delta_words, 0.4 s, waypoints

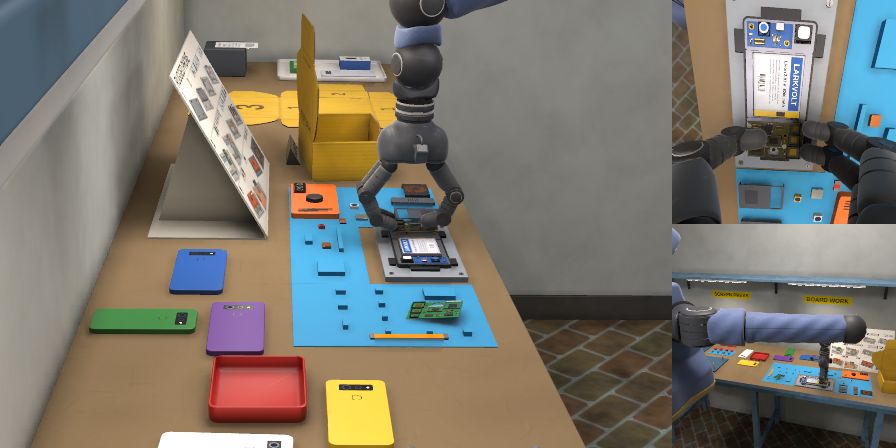R 132 592 1691, 0 100 0, -100 0 -5, 39, tips 0 -31 159, 15 30 160, -15 30 160. Base. Camera 622, 1 33 94, 100 -3 0

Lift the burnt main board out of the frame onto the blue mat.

R left 2 up 7 near 2 tipaway 0 close 15t500506498i500495499m500495498 B500500500
